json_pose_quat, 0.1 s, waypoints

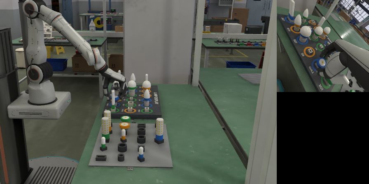R 494 -1 75, 0 0 -100, 86 51 0, 52, tips 21 27 177, 34 101 178, 9 101 177, -14 61 81, -31 59 74. Base. Camera 678 -1632 662, -3 95 -32, 100 3 1
{"arm": {"position": [0.494, -0.001, 0.075], "rotation": [0.001, -0.495, -0.869, -0.002], "gripper": 0.052, "thumb": [0.021, 0.027, 0.177], "index": [0.034, 0.101, 0.178], "middle": [0.009, 0.101, 0.177], "ring": [-0.014, 0.061, 0.081], "little": [-0.031, 0.059, 0.074]}, "base": [0.000, 0.000, 0.000]}

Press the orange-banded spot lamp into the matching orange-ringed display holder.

{"arm": {"position": [0.495, -0.001, 0.076], "rotation": [0.001, -0.495, -0.869, 0.000], "gripper": 0.056, "index": [0.034, 0.104, 0.178], "middle": [0.009, 0.105, 0.177], "ring": [-0.014, 0.058, 0.087], "little": [-0.030, 0.056, 0.079]}, "base": [0.000, 0.000, 0.001]}
